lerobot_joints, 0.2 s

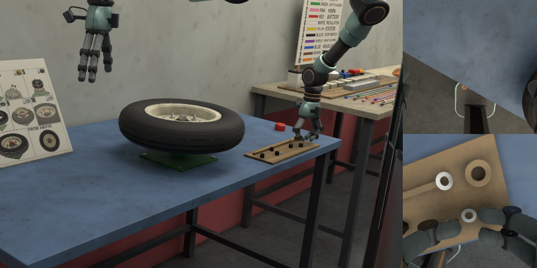R joints -31 43 52 73 -38 93, 95 -609 23, 0 0 -100, -72 -70 0, 16, tips 0 -17 129, 12 16 131, -12 16 131. L joints 50 -15 45 -10 -95 101, 637 91 315, 0 0 -100, 0 -100 0, 126, tips 0 75 145, 12 -74 147, -12 -74 147. Torso joints 939. Base. Camera 242 1267 528, 12 -96 -27, -99 -15 9
{"right_j1.pos": -30.7, "right_j2.pos": 43.4, "right_j3.pos": 52.0, "right_j4.pos": 73.3, "right_j5.pos": -38.0, "right_j6.pos": 92.6, "right_grip.pos": 13, "right_thumb_x.pos": 0.0, "right_thumb_y.pos": -17.2, "right_thumb_z.pos": 129.2, "right_index_x.pos": 11.5, "right_index_y.pos": 16.2, "right_index_z.pos": 130.8, "right_middle_x.pos": -11.5, "right_middle_y.pos": 15.8, "right_middle_z.pos": 130.5, "left_j1.pos": 49.5, "left_j2.pos": -14.9, "left_j3.pos": 45.0, "left_j4.pos": -9.7, "left_j5.pos": -95.4, "left_j6.pos": 100.6, "left_grip.pos": 100, "left_thumb_x.pos": 0.0, "left_thumb_y.pos": 75.1, "left_thumb_z.pos": 145.4, "left_index_x.pos": 11.5, "left_index_y.pos": -74.1, "left_index_z.pos": 146.5, "left_middle_x.pos": -11.5, "left_middle_y.pos": -74.1, "left_middle_z.pos": 146.5, "t1.pos": 938.5, "forward.pos": 0.0, "left.pos": 0.0, "turn_left.pos": 0.0}

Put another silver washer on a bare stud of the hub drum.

{"right_j1.pos": -26.6, "right_j2.pos": 41.3, "right_j3.pos": 46.6, "right_j4.pos": 72.3, "right_j5.pos": -38.0, "right_j6.pos": 88.8, "right_grip.pos": 13, "right_thumb_x.pos": 0.0, "right_thumb_y.pos": -17.3, "right_thumb_z.pos": 129.2, "right_index_x.pos": 11.5, "right_index_y.pos": 15.8, "right_index_z.pos": 130.7, "right_middle_x.pos": -11.5, "right_middle_y.pos": 15.9, "right_middle_z.pos": 130.5, "left_j1.pos": 49.5, "left_j2.pos": -14.9, "left_j3.pos": 45.0, "left_j4.pos": -9.7, "left_j5.pos": -95.4, "left_j6.pos": 100.6, "left_grip.pos": 100, "left_thumb_x.pos": 0.0, "left_thumb_y.pos": 75.2, "left_thumb_z.pos": 145.4, "left_index_x.pos": 11.5, "left_index_y.pos": -74.1, "left_index_z.pos": 146.5, "left_middle_x.pos": -11.5, "left_middle_y.pos": -74.1, "left_middle_z.pos": 146.5, "t1.pos": 938.6, "forward.pos": 0.1, "left.pos": -0.2, "turn_left.pos": 0.0}
